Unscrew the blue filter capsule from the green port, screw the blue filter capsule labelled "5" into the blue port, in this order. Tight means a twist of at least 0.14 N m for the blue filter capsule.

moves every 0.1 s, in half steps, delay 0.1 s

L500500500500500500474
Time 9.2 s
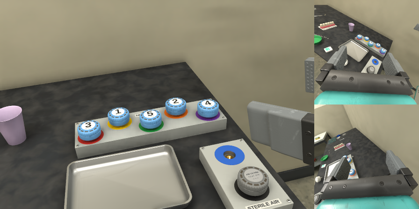C532 R544537446402515516517508598094 L529542312437520575575492566094

L497502508494506505500
L492502524485514516500
L485506543473526530500
L478510560462540545500
L473514572456548556500
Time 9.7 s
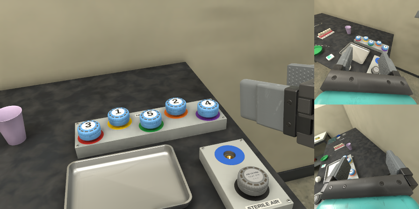C532 R544537446402515516518508598094 L527543319445522580584515553068

L470516578452552564500
L472516576452554567500
L473516572454554568500
L473518569458554570500
L473520569460556573500
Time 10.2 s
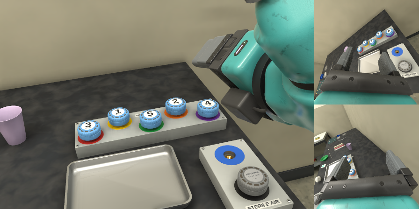C532 R544537446402515516518508598094 L518548341474537589559579484068

L474520566462556571500
L474520564463556573500
L474522561466558573500
L475524557468558569500
L475524557468560569500
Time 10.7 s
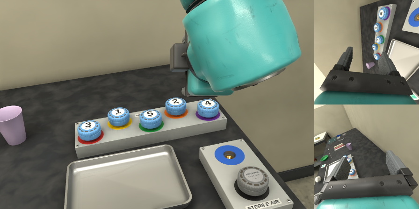C532 R544537446402515516518508598094 L512554357491553584485583446068

L476524551471562569500
L476526548471564569500
L477528547469566568500
L479528546471566563500
L479528543471570563500
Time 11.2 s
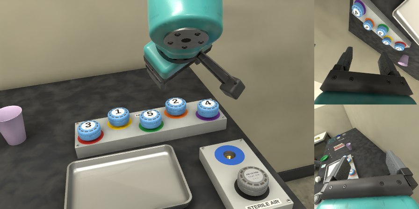C532 R544537446402515516518508598094 L505561371498573569413532463068

L479528537471570561500
L479530537470574559500
L481530533470574556500
L481532530469578555500
L483534526469578549500
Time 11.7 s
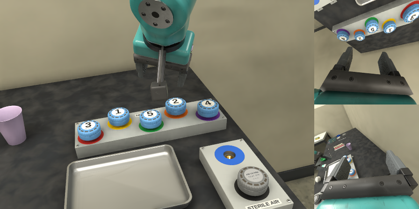C532 R544537446402515516518508598094 L499569381494587548408477531068

L484534525466580546500
L485534522465582545500
L486532518467582541500
L486534515465582536500
L489536512464584535500
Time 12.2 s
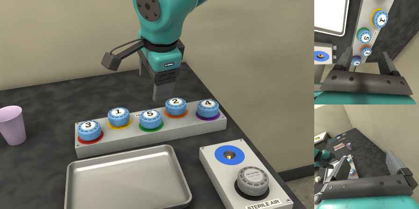C532 R544537446402515516518508598094 L495578386486595526473471592068

L491534508466580531500
L491532505466574525500
L493530504475552517500
L496528504487526506500
L497520503496508501500
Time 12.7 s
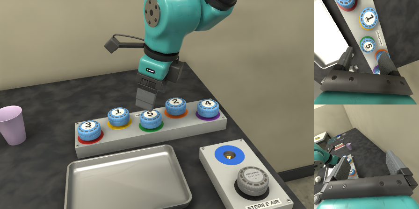C532 R544537446402515516518508598094 L493587389476596511538499592068

L499512501
hold
hold
L500504500500500500496
L496518504
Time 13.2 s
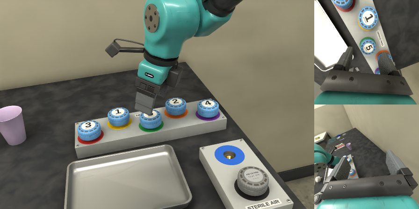C532 R544537446402515516517508598094 L492589389476597511540500592068

L492534509
L492544509
L494546508
L497540505
L498532504
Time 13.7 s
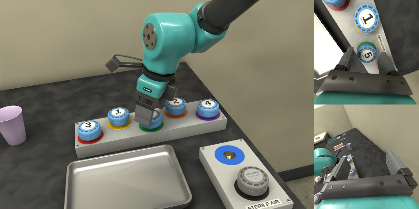C532 R544537446402515516517508598094 L491599391476597510540500592064

L499520501
L499512501
hold
hold
L501500499500500500460
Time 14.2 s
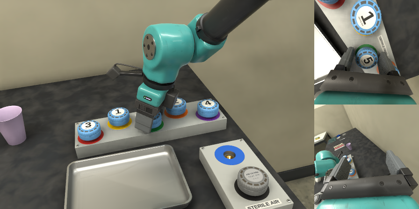C532 R544537446402515516517508598094 L490604391476597511540500592064

L501500499500500500460
L500500500500500500460
L499500501500500500460
L499500499500500500490
L499500499500500500490
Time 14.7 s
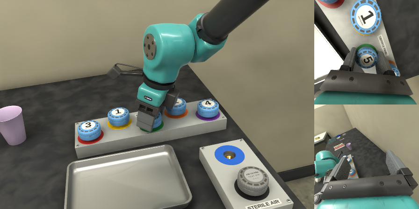C532 R544537446402515516517508598094 L491604391476597511540500592050

L499500499500500500490
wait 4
L499500499500476500500
L499500499500448500500
L499500499500428500500
L499500499501416499500
L499500496501406499500
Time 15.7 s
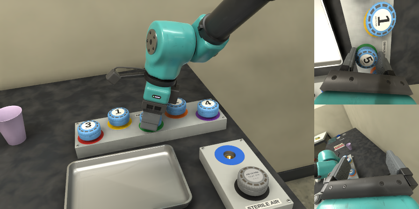C532 R544537446402515516517508598094 L491604391474597500500500600050

L500500497501398499500
L500500497501390499500
L500500497501386499500
L500500497503386500500
L501500499503384500500
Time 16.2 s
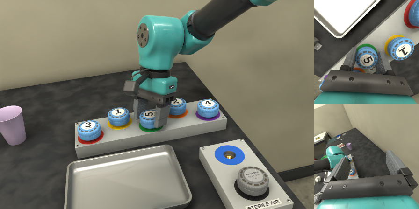C532 R544537446402515516517508598094 L491604390487597477415500552050

L501500499501386501500
L501500499501384501500
L501500499501382501500
L503500500501384501500
L501500501501386501500
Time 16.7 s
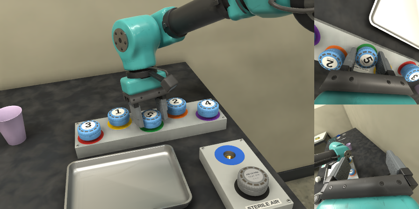C532 R544537446402515516518508598094 L492603390514596478415500448050

L501500501501384501500
L501500501501384501500
L500500503501384501500
L499500501500384500500
L499500501500388500500
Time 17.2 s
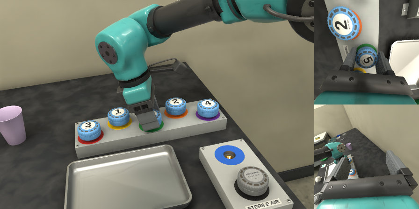C532 R544537446402515516517508598094 L492603391526597502508500400050

L499500501501390501500
L497500503501394501500
L496500501501394501500
L497500500501402501500
L497500500501408501500
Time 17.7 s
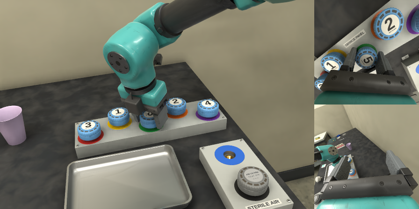C532 R544537446402515516517508598094 L492603392512597523589500455050

L497500500501418501500
L497500500501430501500
L497500500501460501510
L500500500501510501508
L501500499501550501500
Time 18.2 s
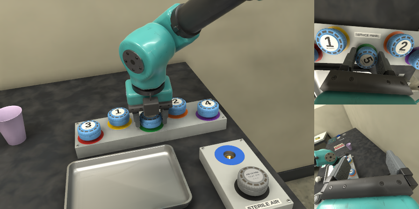C532 R544537446402515516517508598094 L491603392498597525600500510056

L501500499500576500500
L501500499500586500500
L503500500500592500500
L503500500499600501500
L501502499500604500500
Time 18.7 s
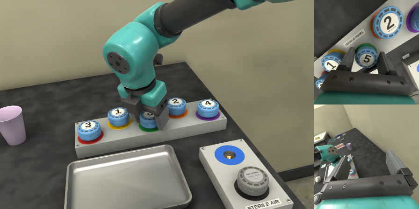C532 R544537446402515516518508598094 L492603392516597520578500437058

L500502497499606499500
L500500497499610501500
L501500499499614501500
L500500497500616500500
L500502497499614499500
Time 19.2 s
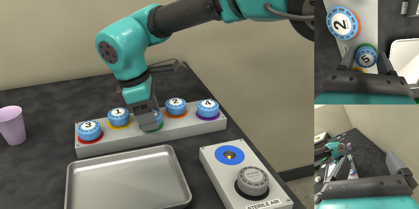C532 R544537446402515516518508598094 L492603391525597496485500401058

L499500496499614501500
L499502499499614501500
L497500500499616501500
L497500500500614500500
L497498500500612500500
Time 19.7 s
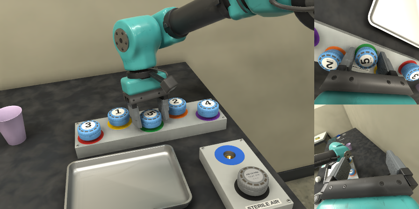C532 R544537446402515516517508598094 L491603390505597475402500479058

L499500501499614501500
L496500501499616501500
L496500501500614500500
L499500501500614500500
L499500501500614500500
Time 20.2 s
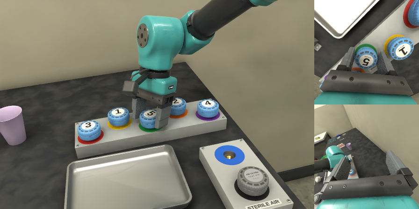C532 R544537446402515516517508598094 L491604390482597481429500570058

L499500501500608500500
L500498503500598500500
L500498503501590501500
L500500503501576501500
L499500501500560500500
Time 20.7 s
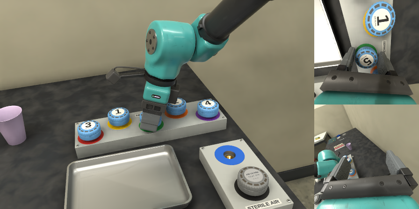C532 R544537446402515516517508598094 L490603391474597504516500599058

L500500500500538500500
L500500500500516500460
L500500500500484500460
L500500500500454500460
L500500497500432500490
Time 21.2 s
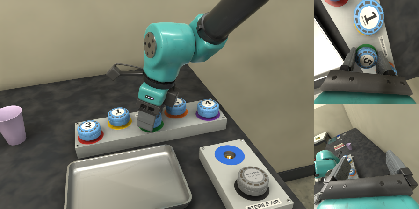C532 R544537446402515516517508598094 L490603391475597508529500596051

L500500497501418499490
L500500497501408499490
L500500497501398499500
L501500499501390499500
L501500499501386499500
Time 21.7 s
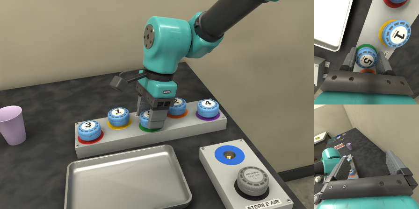C532 R544537446402515516518508598094 L490603390478597486447500585050

L501500499503386500500
L501500499503386500500
L503500500501384501500
L503500500501386501500
L503500500501384501500
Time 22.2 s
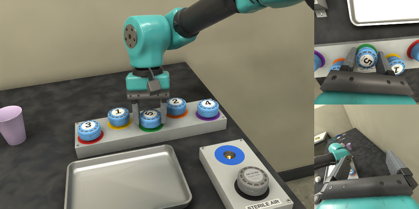C532 R544537446402515516518508598094 L491603390503596474400500492050

L501500501501386501500
L501502501501382501500
L500502503501386501500
L500502503501386501500
L500502503501384501500
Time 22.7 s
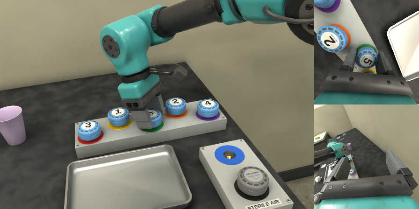C532 R544537446402515516517508598094 L492603391525596490462500407050

L497502503501384501500
L497502503501386501500
L497502503501392501500
L496500501501394501500
L496500501501396501500
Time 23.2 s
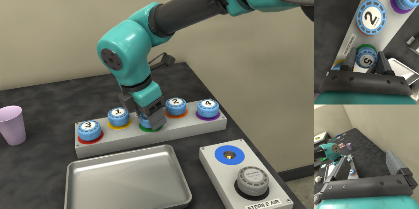C532 R544537446402515516517508598094 L492603392520597516564500423050

L494500500500400500500
L496500498500408500500
L496500498501416501500
L496500498501428501500
L499500499500446500500
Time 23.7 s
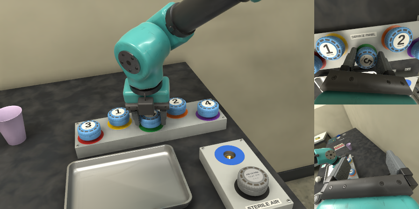C532 R544537446402515516517508598094 L491603392500597526600500500050

L499500499501474501500
hold
hold
L500498497500502500510
L500494497500506500508
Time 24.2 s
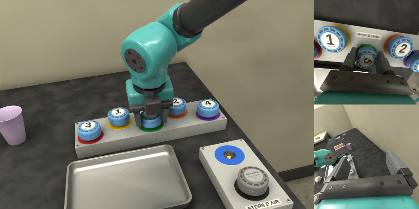C532 R544537446402515516517508598094 L491603392496597525598500518052

L500494500501526501500
L501498501501550501500
L503502500499570501500
L501500499499584501500
L501500499500594500500
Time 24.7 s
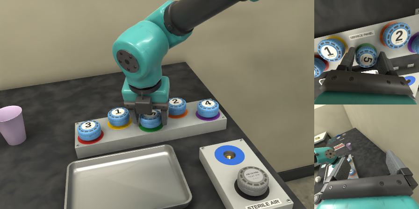C532 R544537446402515516518508598094 L492602392506597525597500475058

L503502497499600499500
L503500497499606499500
L501500499500608500500
L501502499500608500500
L500502497500612500500
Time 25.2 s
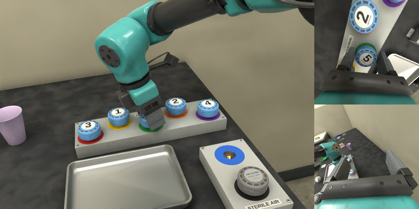C532 R544537446402515516518508598094 L492602391524597509533500406058

L500500497499614501500
L500500497499614501500
L499502499499616501500
L497500497500614500500
L499500499500614500500
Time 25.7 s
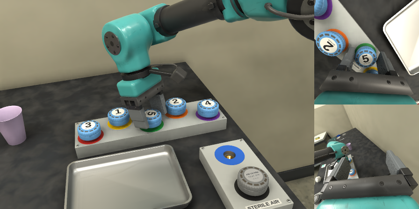C532 R544537446402515516517508598094 L492602390519597483431500427058

L496500498499614501500
L497500500499614501500
L499500501499614501500
L497498500499616501500
L496500501500614500500
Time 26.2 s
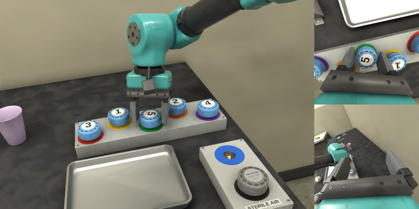C532 R544537446402515516517508598094 L491602390493597475404500528058

L497500503500612500500
L499500501500612500500
L500500503500610500500
L500500503500600500500
L500498503500592500500
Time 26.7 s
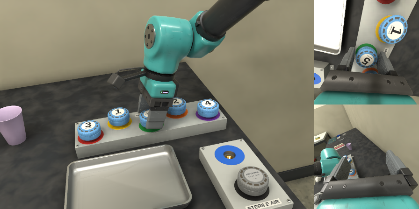C532 R544537446402515516517508598094 L491603391475597494478500598058

L499500501500582500500
L499500501501566501500
L500500500500544500500
L500500500500524500460
L500500500500494500460
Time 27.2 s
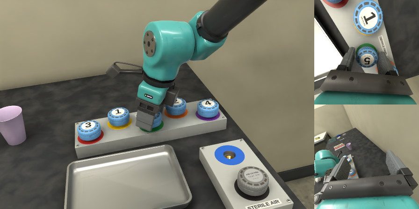C532 R544537446402515516517508598094 L490602391476597510538500592058

L500500500500462500460
L500500497500438500490
L500500497501422499490
L500500497501412499490
L500500497501402499500
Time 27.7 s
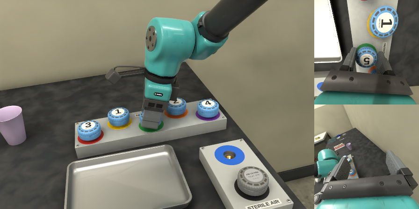C532 R544537446402515516517508598094 L490602391474597497490500599050

L500500497501392499500
L502500496501388499500
L503500497503386500500
L501500499501386501500
L501500499501384501500
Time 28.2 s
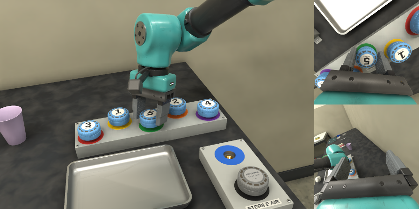C532 R544537446402515516518508598094 L491602390490597476409501541050

L501500499501386501500
L503500500501384501500
L503500500501386501500
L501500501501386501500
L501500501501386501500
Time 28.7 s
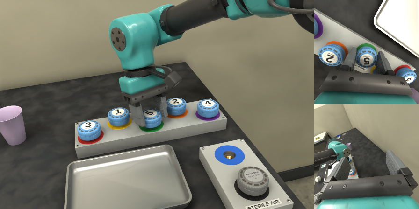C532 R544537446402515516518508598094 L492602390517597480422500437050

L501500501501384501500
L500500503500386500500
L499500501500386500500
L499500501501388501500
L497500503500386500500
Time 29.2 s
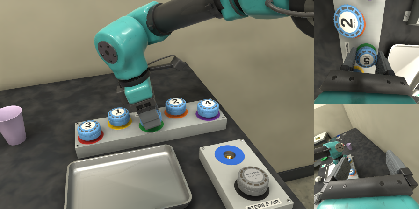C532 R544537446402515516517508598094 L492602391526597505520500402050

L496500501500392500500
L496500501501394501500
L497500500501400501500
L496500498501408501500
L496500498501412501500
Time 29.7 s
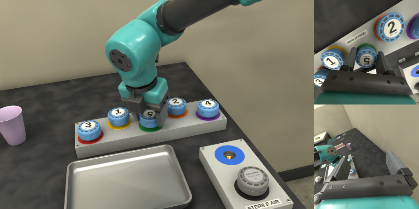C532 R544537446402515516517508598094 L492602392509597524594500465050

L496500498501424501500
L497500497501440501500
L499500499501466501500
hold
hold
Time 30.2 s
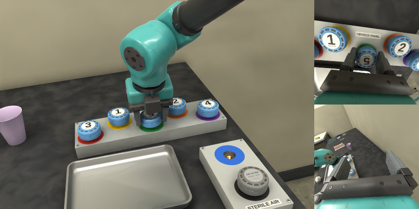C532 R544537446402515516517508598094 L491602392496597525598500517050

L500500500500500500500
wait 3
L499500499500502500510
L500500497500506500508
L501500499501526501500
L503500500500550500500
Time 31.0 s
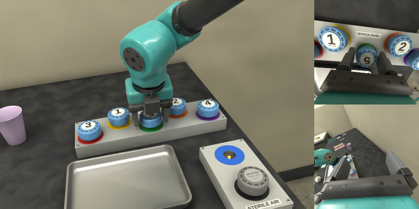C532 R544537446402515516517508598094 L491602392497597526599500513058

L501500499500570500500
L501500499500584500500
L501500499499592501500
L503502500499600501500
L501500499500604500500
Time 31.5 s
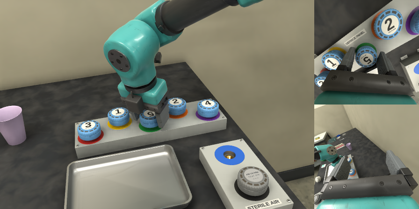C532 R544537446402515516518508598094 L492602392517597519575500434058

L501502499500610500500
L500502497500614500500
L500502497497616500500
L500500497497614500500
L501500499500614500500
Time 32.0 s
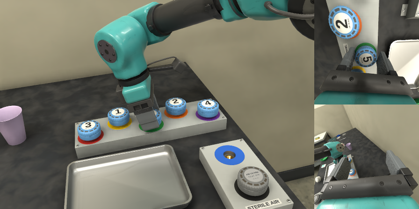C532 R544537446402515516518508598094 L492602391525597497488500401058

L500500497500614500500
L499500499499614501500
L497500500499614501500
L496500498500614500500
L496500498500614500500
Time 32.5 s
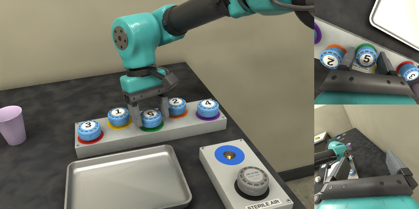C532 R544537446402515516517508598094 L491602390509597476406500465058

L497500500499616501500
L499498501499616501500
L497500503500614500500
L497500503500612500500
L499500501500612500500
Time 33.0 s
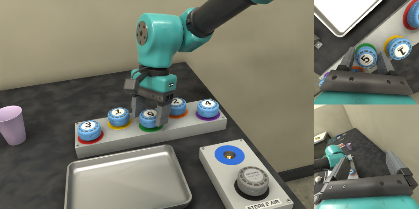C532 R544537446402515516517508598094 L491602391483597481426501568058

L499500501501610501500
L499500501501600501500
L500498503500590500500
L500500503500580500500
L499500501500564500500
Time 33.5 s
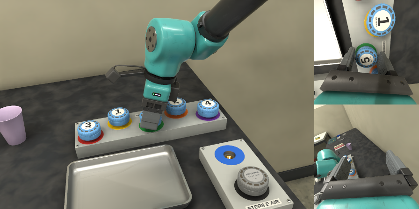C532 R544537446402515516517508598094 L491602391474597503513500599058

L500500500500544500500
L501500501500520500460
L500500500500490500460
L500500500500460500460
L500500497500436500490
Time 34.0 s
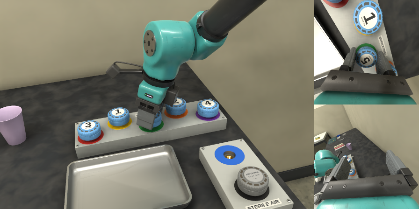C532 R544537446402515516517508598094 L490602391475597508531500595051

L500500497501420499490
L500500497501410499490
L500500497501400499500
L503500497501394499500
L503500497503386500500
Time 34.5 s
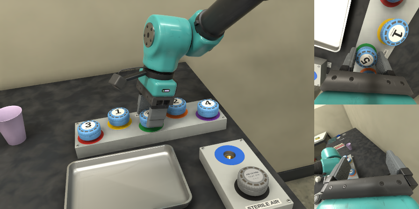C532 R544537446402515516518508598094 L490602391478597487451500587050

L503500497503386500500
L503500497501386501500
L503500500501386501500
L503500500501384501500
L503500500501384501500
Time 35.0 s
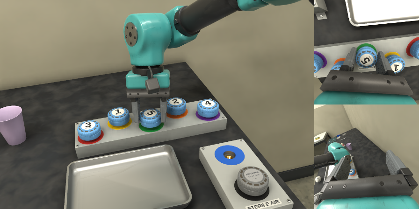C532 R544537446402515516517508598094 L491602390502597474400500496050

L503500500501386501500
L501500501501386501500
L501500501500386500500
L500500503500384500500
L500500503500384500500
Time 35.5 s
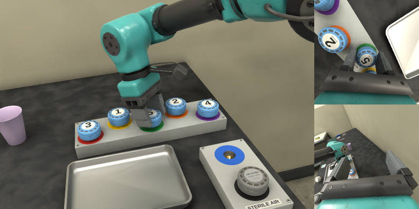C532 R544537446402515516517508598094 L492602391524597489458500409050

L500500503501384501500
L497500503501390501500
L497500503500390500500
L497500503500392500500
L496500501501394501500
